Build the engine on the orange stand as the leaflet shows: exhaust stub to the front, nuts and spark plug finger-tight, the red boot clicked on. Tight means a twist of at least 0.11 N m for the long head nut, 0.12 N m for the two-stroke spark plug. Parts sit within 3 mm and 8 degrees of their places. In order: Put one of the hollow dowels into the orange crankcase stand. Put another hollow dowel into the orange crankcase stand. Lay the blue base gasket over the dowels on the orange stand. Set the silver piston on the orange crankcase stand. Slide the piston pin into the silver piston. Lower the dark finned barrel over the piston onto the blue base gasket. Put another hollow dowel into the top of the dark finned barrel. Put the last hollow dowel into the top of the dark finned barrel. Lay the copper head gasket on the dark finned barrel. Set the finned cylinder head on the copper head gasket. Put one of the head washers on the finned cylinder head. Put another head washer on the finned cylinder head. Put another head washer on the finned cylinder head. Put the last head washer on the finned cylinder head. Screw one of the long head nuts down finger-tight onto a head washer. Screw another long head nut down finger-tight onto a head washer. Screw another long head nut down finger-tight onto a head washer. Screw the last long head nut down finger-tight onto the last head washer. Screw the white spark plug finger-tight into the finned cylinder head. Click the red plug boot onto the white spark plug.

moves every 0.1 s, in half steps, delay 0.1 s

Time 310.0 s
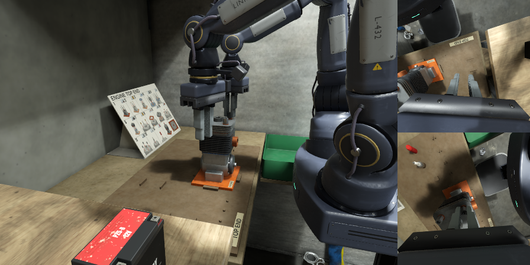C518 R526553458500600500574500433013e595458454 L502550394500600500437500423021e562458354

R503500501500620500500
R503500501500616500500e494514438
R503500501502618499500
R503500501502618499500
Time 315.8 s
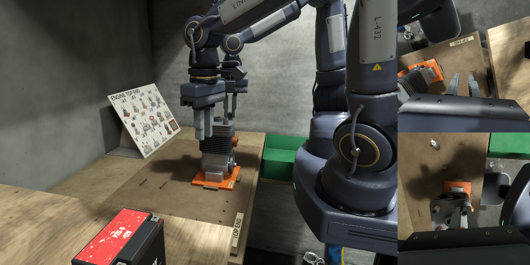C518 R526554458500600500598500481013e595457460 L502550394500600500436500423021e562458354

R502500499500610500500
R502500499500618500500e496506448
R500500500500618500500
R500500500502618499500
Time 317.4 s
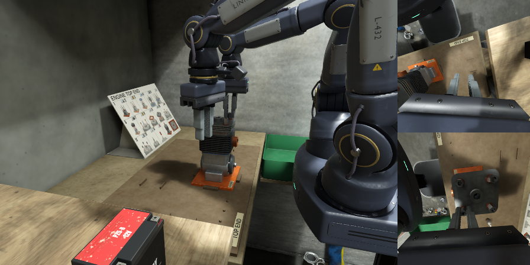C518 R526554457500600500410500543013e586476411 L502550394500600500436500423021e562458354

R503498503500618500500
R503498501500614500500e473554466
R503498501500618500500
R503498501500618500500
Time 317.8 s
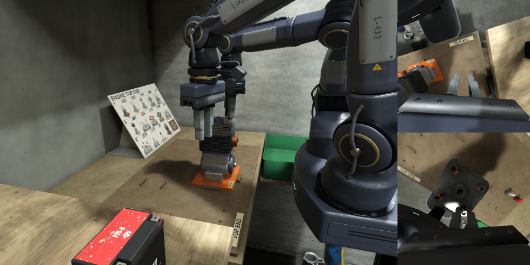C518 R526554458500600500474500597013e581488402 L502550394500600500437500423021e562458354

R503498501499616498500e471552477
R503498501499608498510
R503498501500570500508
hold
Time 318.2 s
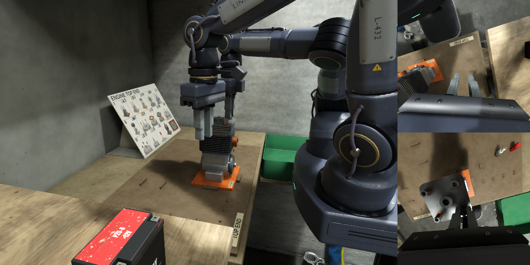C518 R526554458500600500556500583013e575499397 L502550394500600500436500423021e562458354

hold
hold
hold
hold
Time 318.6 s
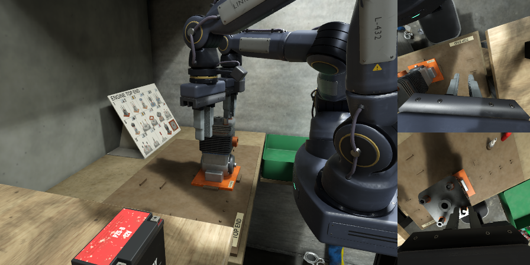C518 R526554458500600500565500576021e575500397 L502550393500600500437500423021e562458354

hold
R503500501500452500500
R503500501500404500500e517462515
R503498501500384500500
R503498501500382500500
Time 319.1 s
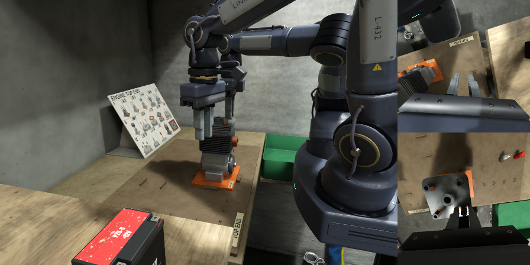C518 R526554458500600500524500597021e577496398 L502550393500600500437500423021e562458354

R503498501500386500500e524452527
R503498501500386500500
R503498501500384500500
R503498501501386502500e524452538
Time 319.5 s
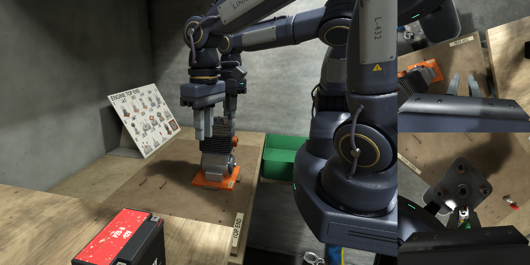C518 R526554458500600500442500581021e582484405 L502550393500600500437500423021e562459354

R503498501500384500500
R503500501500384500500
R503500501500384500500e521456552
R504498500500382500500
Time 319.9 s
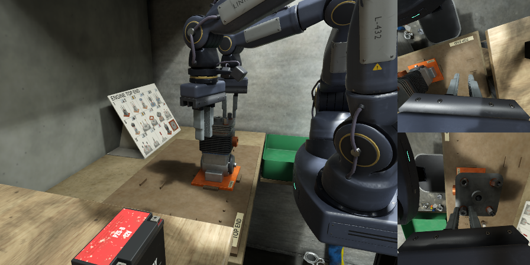C518 R526554458500600500400500508021e587474414 L502550393500600500437500423021e562458354

R503498501500382500500e519462557
R503498501500384500500
R503498501500388500500
R502498499500384500500e512472562
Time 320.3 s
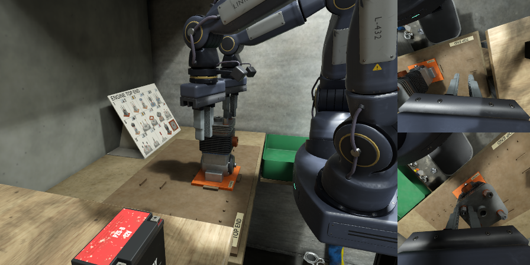C518 R526554458500600500430500428021e591465427 L502550394500600500437500423021e562458354

R503500501500384500500
R503498501500386500500e507482560
R503498501500384500500
R502498499500382500500
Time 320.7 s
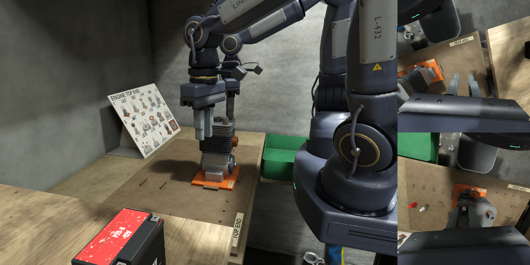C518 R526554458500600500511500401021e594460441 L502550394500600500437500423021e562458354

R502498499500386500500e501492551
R502498499500384500500
R502500499500386500500
R503500501500392500479e499498539
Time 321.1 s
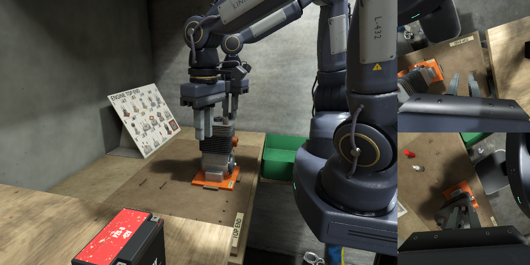C518 R526554458500600500582500443021e595458453 L502550394500600500437500423021e562458354

R503498501500430500500
hold
hold
hold
